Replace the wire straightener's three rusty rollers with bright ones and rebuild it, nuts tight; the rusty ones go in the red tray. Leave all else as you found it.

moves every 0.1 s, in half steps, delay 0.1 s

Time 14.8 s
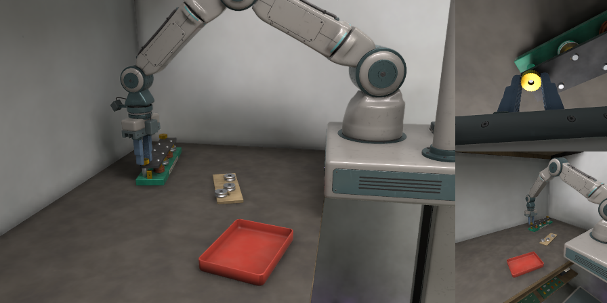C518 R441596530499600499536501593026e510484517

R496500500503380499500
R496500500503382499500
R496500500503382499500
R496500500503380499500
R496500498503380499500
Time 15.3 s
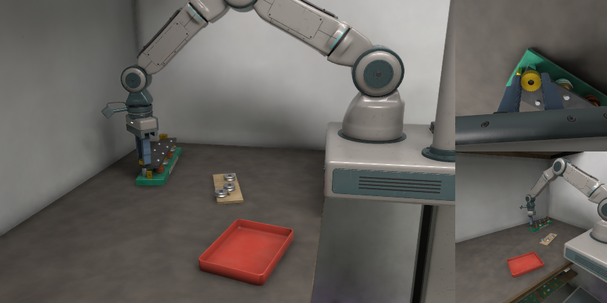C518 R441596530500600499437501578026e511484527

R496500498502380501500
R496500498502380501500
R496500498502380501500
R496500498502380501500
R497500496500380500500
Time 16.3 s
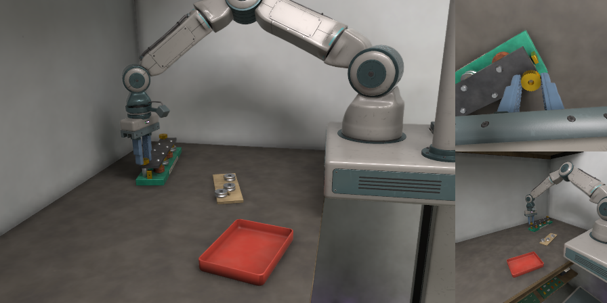C518 R440595530500600500460500408026e514490545

hold
hold
R499500497500500500513
R501500498
hold
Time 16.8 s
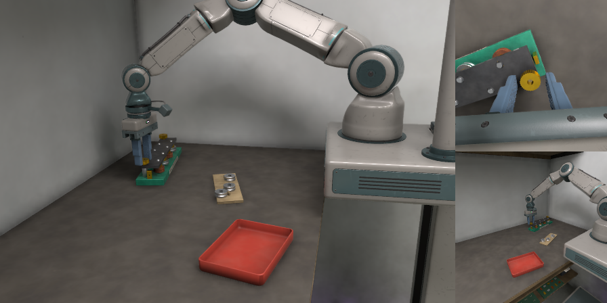C518 R440595530500600500466500406039e514491546

hold
R502500501500526500500
R500500500500570500500
R500500500500606500500
R500500500500618500500
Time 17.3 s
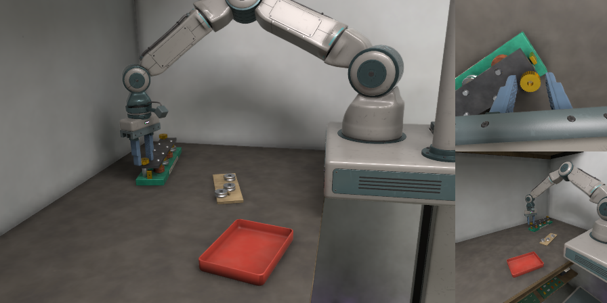C518 R441596530500600500439500421039e514489544

R500498500500620500500
R500500500500620500500
R500500500502620501500
R500500500502620501500
R500498500499620502500
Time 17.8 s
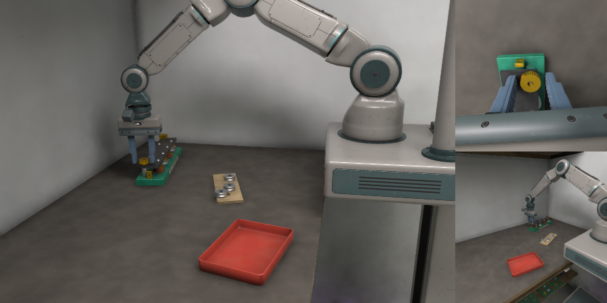C518 R440596530500600500401500513039e512486535

R502500501499618502500
R502500501500618500500
R501500498500620500500
R498500499500620500500
R500500500500620500500
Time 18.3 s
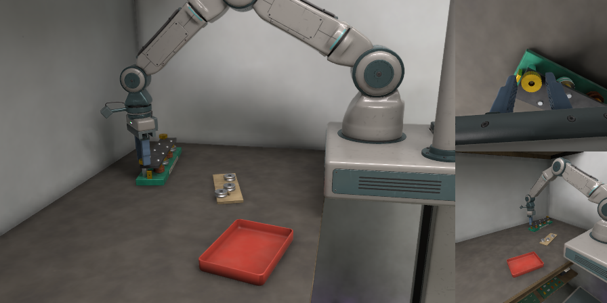C518 R440596530500600500462500593039e511484526

R500500500500618500500
R500500500500618500500
R502500501500618500500
R500500500500620500500
R500500500502620501500
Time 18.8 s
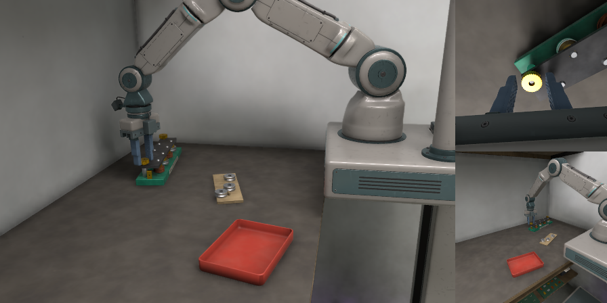C518 R440596530500600500561500579039e509484516

R500500500502620501500
R503500499500620500500
R502500501500618500500
R500500500500618500500e496514455
R500500500502620501500
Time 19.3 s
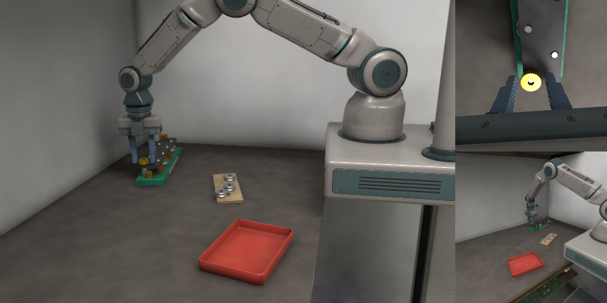C518 R441596530500600500599500487039e508486506

R500500500502620501500
R500500500502620501500
R500502500499618502500
R500500500499618502500
R502500501500594500500
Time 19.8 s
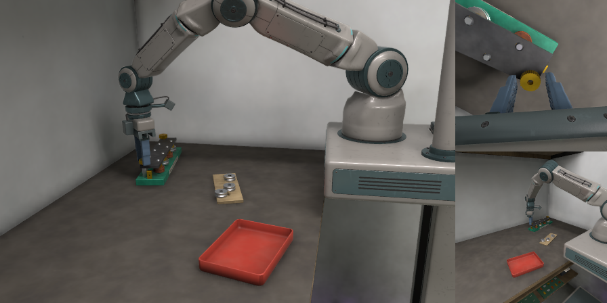C518 R440596530500600500539500408039e507490496

R500500500500550500500
hold
hold
R500500500500500500461
R500500500
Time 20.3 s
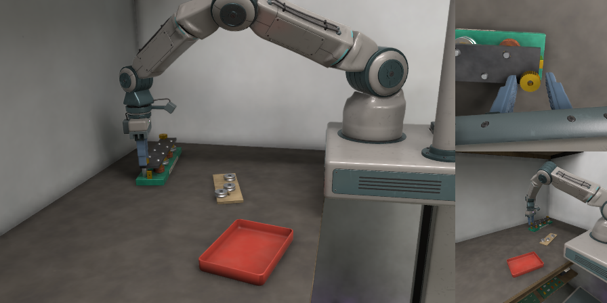C518 R440596530500600500507500400033e506492493

hold
hold
R500500500500474500500
R500498500501430498500
R500498500501396498500
R500498500500382500500
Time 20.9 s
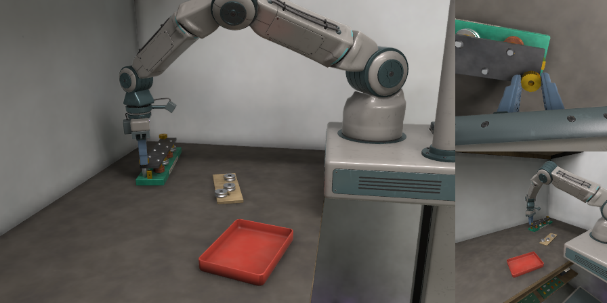C518 R440596530500600500527500404026e507491495

R500498500501380498500
R500498500501380498500
R500498500501380498500
R500498500501380498500
R500498500501380498500
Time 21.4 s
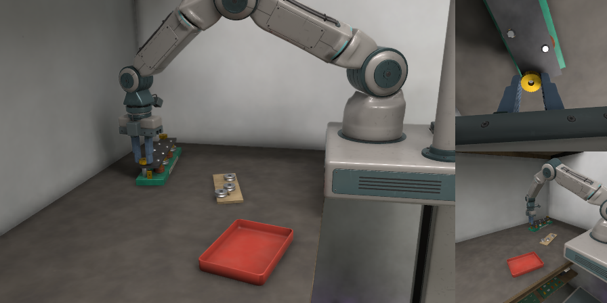C518 R440596530500600500597500475026e508487504

R500498500501380498500
R500498500501380498500
R500496500501382498500
R498496499501382498500
R498496499501380498500
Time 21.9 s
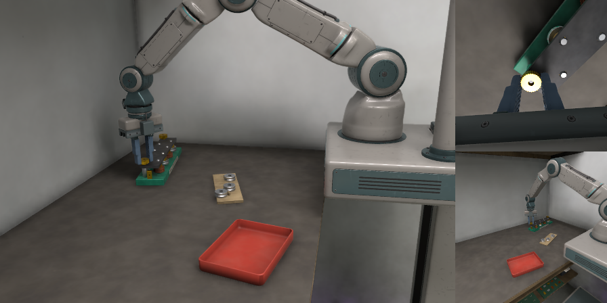C518 R441596530500600500570501571026e509484514

R498496499501380498500
R498496499501380498500
R498496499501380498500
R498496499503380499500
R498496499503382499500
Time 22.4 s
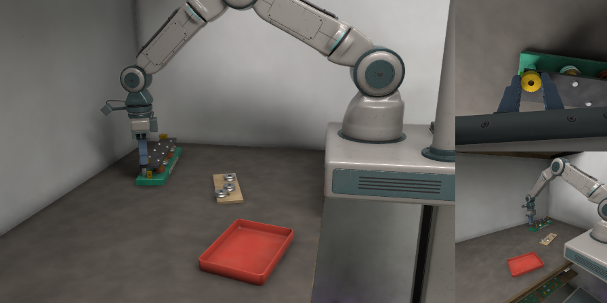C518 R441595530500600499474501596026e511484524

R498496499503382499500
R498496499503380499500
R498494499502380501500
R498494499502380501500
R498494499502380501500
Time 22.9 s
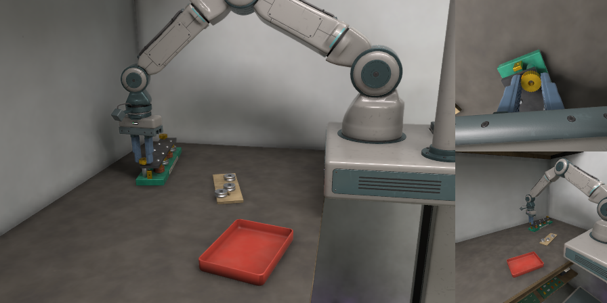C518 R441595530500600499403500526026e512485534

R498494499502380501500
R498494499500382500500
R498494499500382500500
R498494499500380500500
R498494499500406500500
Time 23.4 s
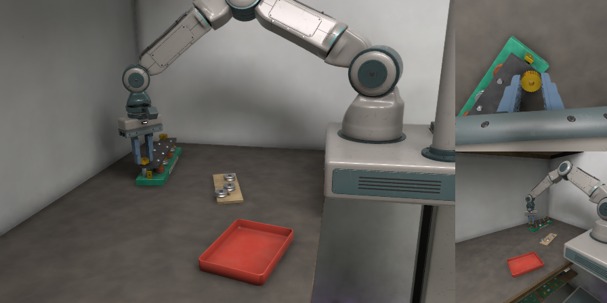C518 R441595530500600500429500429026e514489543

R498494499500450500500
hold
hold
hold
R498496499502502501512
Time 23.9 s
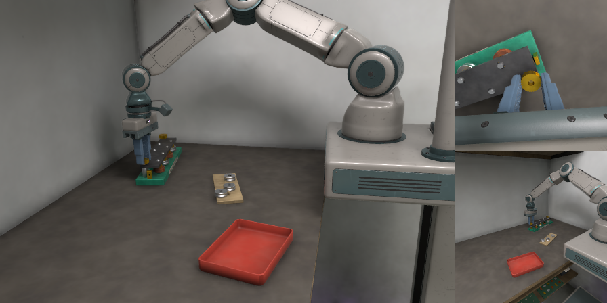C518 R441595530500600500466500406026e514490546

R499498497502508501500
R503504499500548500500
R503506499498590499500
R502502501500614500500
R501498498500620500500
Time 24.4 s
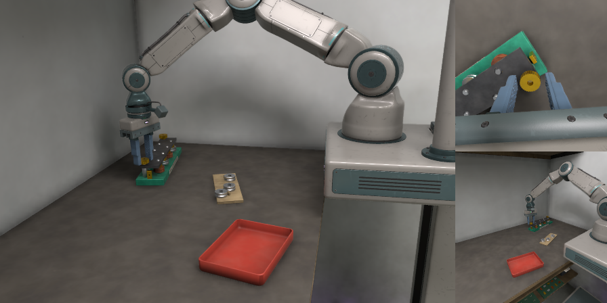C518 R440595530500600500439500421038e514489544

R502498501500620500500
R500500500500620500500
R500500500500620500500
R500500500500620500500
R502500501502620501500
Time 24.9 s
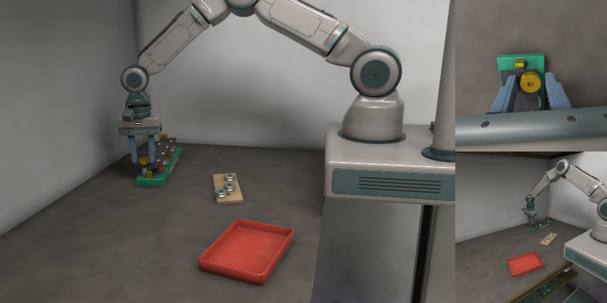C518 R440595530500600500401500513038e512486534

R500500500502618501500
R501500498500618500500
R500500500499620502500
R501500503499620502500
R500498500500618500500
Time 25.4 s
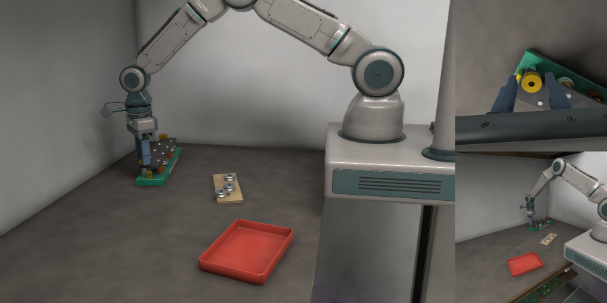C518 R440595530500600500462500592038e511484525

R500500500500618500500
R500500500500620500500
R502500501500620500500
R500500500500620500500e493506452
R500500500500618500500
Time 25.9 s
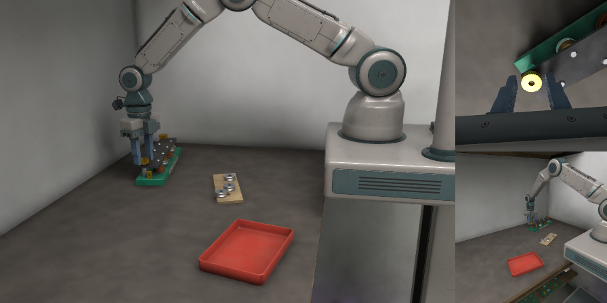C518 R440595530500600500561500579038e509484515

R499500497502618501500
R500500500502620501500
R502500501500620500500
R502500501500620500500
R500500500500618500500
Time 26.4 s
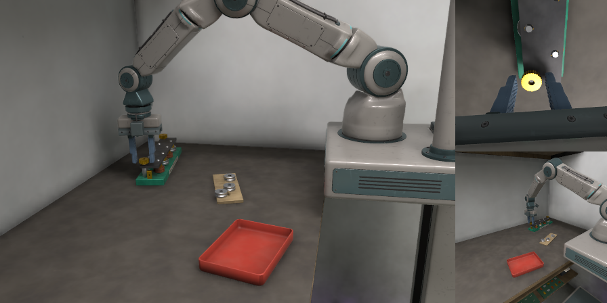C518 R440595530500600500599500487038e508486504

R500500500502618501500
R500500500502620501500
R500500500500620500500
R500500500499612502500
R500500500500572500500
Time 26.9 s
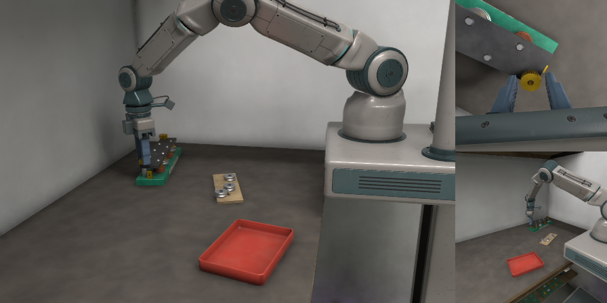C518 R440595530500600500538500408038e507491495

R500500500502530501500
R500500500
R502500501500500500462
hold
hold
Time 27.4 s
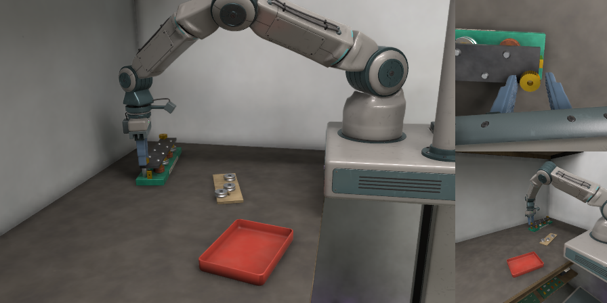C518 R440595530500600500506500400032e506492492

hold
R500500500500492500500
R500500500500454500500
R500500500498410499500
R500498500498386499500
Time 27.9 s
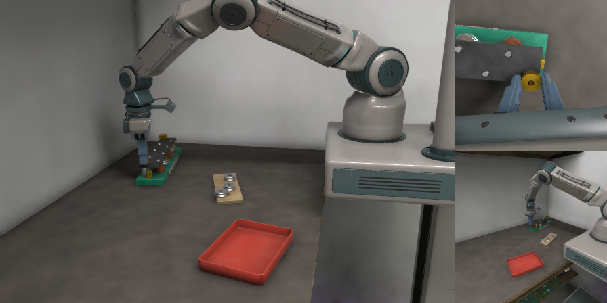C518 R440595530500600500518500402026e507491493

R500498500500380500500
R500498500498380499500
R500498500499380497500
R500498500501380498500
R500498500501380498500
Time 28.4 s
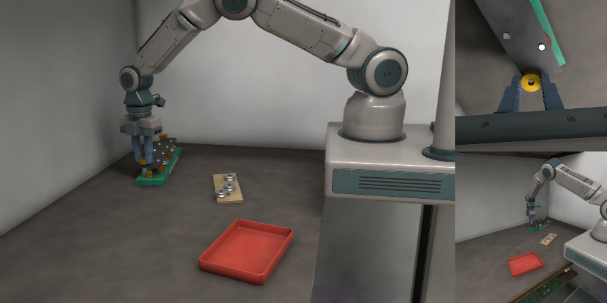C518 R440595530499600500593501465026e508487502

R500498500501380498500
R500498500501380498500
R500498500501382498500
R498498499501382498500
R498496499501380498500
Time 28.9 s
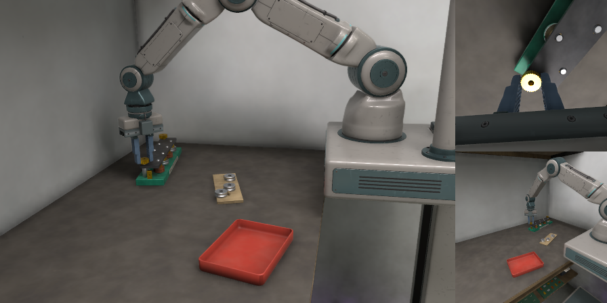C518 R441595530499600499578501563026e509484513

R498496499501380498500
R498496499503380499500
R498496499503380499500
R498496499503380499500
R498496499503380499500
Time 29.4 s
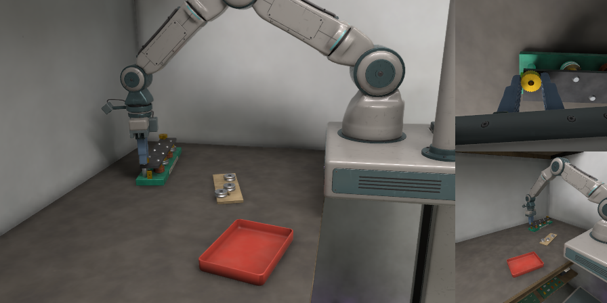C518 R441595530500600499484501599026e511483523

R498496499503380499500
R498496499503380499500
R498496499502382501500
R498496499502382501500
R498496499502380501500
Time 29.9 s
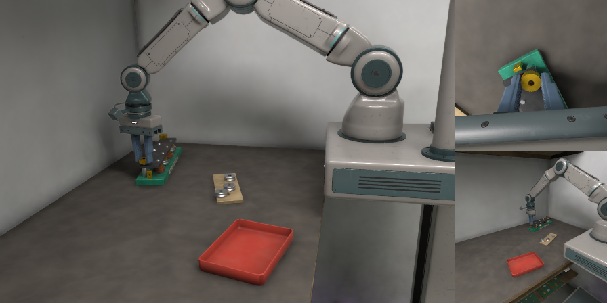C518 R441595530501600499407501536026e512485533

R498496499502380501500
R498494499500380500500
R498494499500380500500
R499494497500380500500
R499494497500388500500
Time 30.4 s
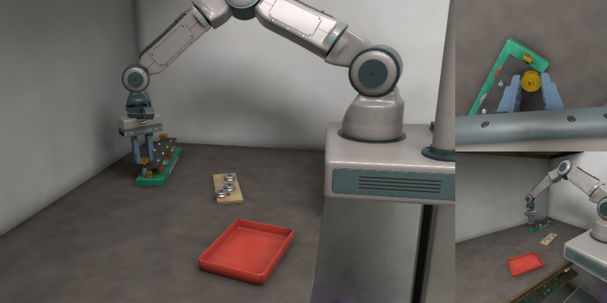C518 R441595530500600500423500437026e513488542

R498494499500428500500
R498494499500470500500
hold
hold
R498496499500502500512
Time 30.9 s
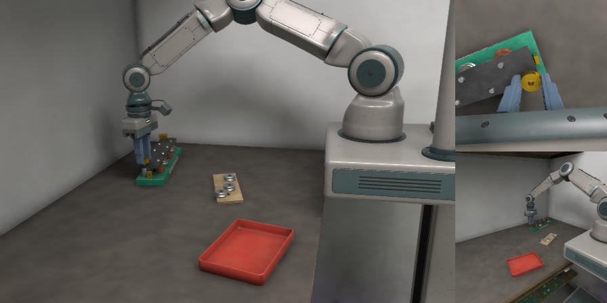C518 R441595530500600500466500406026e514490546

R499500497500510500500
R503502499500548500500
R503504499500590500500
R502500501500614500500
R501500498500620500500
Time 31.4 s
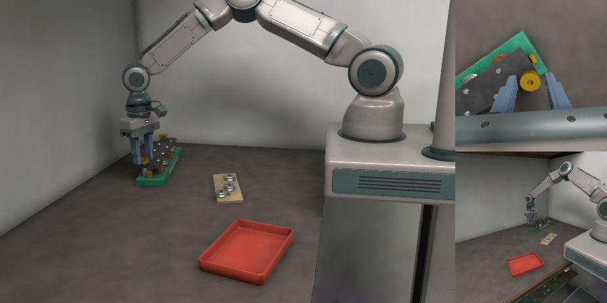C518 R440595530500600500439500421038e514489543

R502500501500620500500
R500500500500620500500
R500500500502620501500
R500500500502620501500
R501500498500618500500
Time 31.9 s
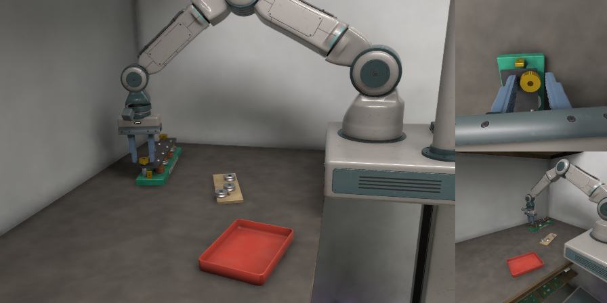C518 R440595530500600500401500513038e512485534

R502500501499618502500
R500500500499620502500
R500500500500620500500
R500500500500620500500
R500500500500618500500
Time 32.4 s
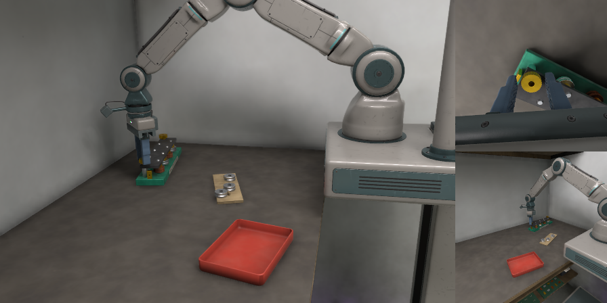C518 R440595530500600500462500592038e511483525

R500500500500618500500e495502453
R500500500500620500500
R500500500500620500500
R502498501500620500500
R502500501502618501500
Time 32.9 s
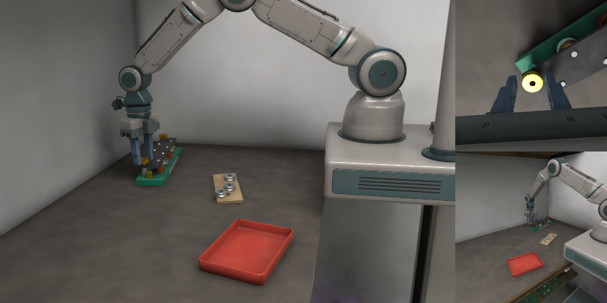C518 R440595530500600500561500579038e509484514

R501500498502618501500
R501500498500618500500
R500500500500620500500
R499500502500620500500
R500500500502620501500
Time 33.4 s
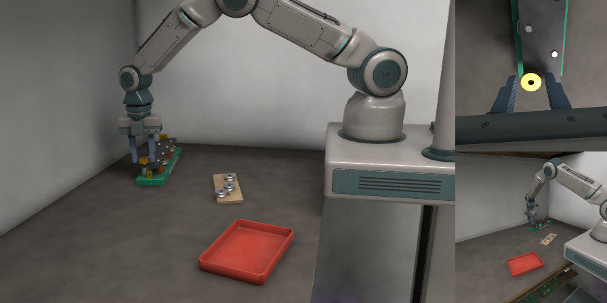C518 R440595530500600500599500487038e508486504

R500500500502620501500
R502500501500618500500
R500500500499618502500
R499500502502612501500
R501502498502574501500
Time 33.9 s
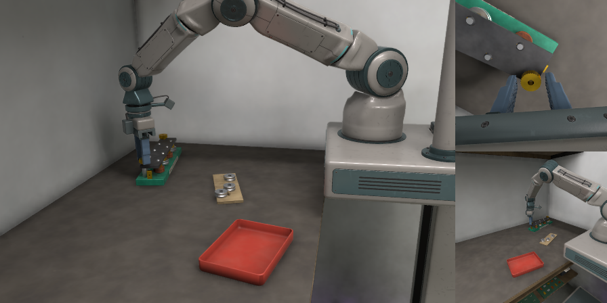C518 R440595530500600500539500408038e507490495

R500500500500530500500
hold
R499498502500500500462
hold
hold
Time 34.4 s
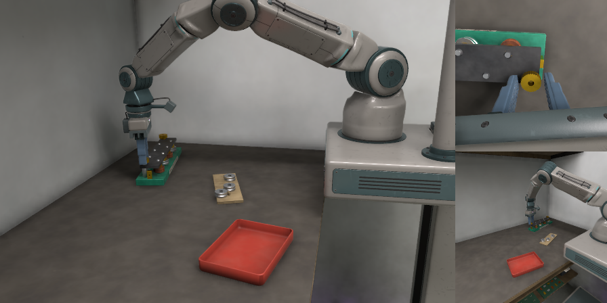C518 R440595530500600500506500400026e507492493

hold
R501500498500492500500
R501500498500452500500
R500500500500410500500
R500500500500386500500
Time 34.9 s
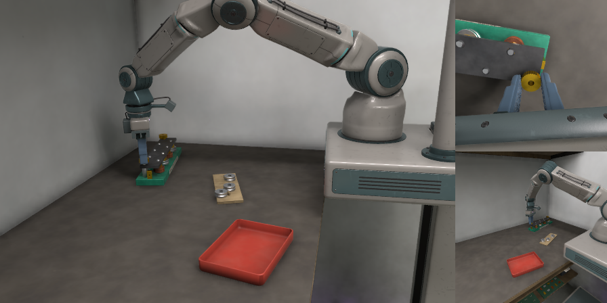C518 R440595530500600500527500404026e507491494

R500500500500380500500
R500500500500380500500
R500498500500380500500
R500498500498380499500
R500498500499380497500
